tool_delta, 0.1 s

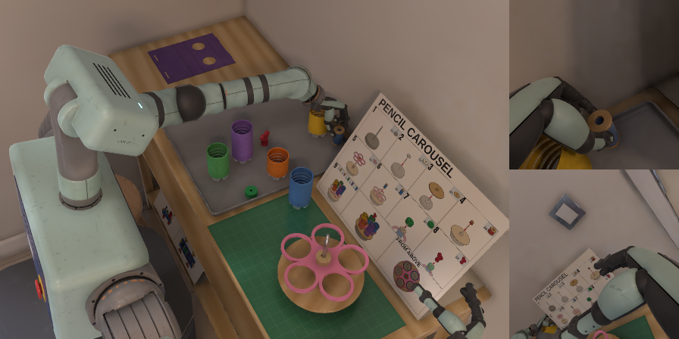R 290 749 414, -22 7 97, 91 37 18, 81, tips 13 -10 103, 18 89 104, 3 90 105. L 237 1071 1076, 22 91 -34, -85 0 -53, 13, tips 13 -21 104, 13 -55 105, 6 -37 60. Base. Camera 1116, 1 75 66, 100 -1 0

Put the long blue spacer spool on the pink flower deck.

R500500500 L500500500500500500487t501486497i502513496m500500497
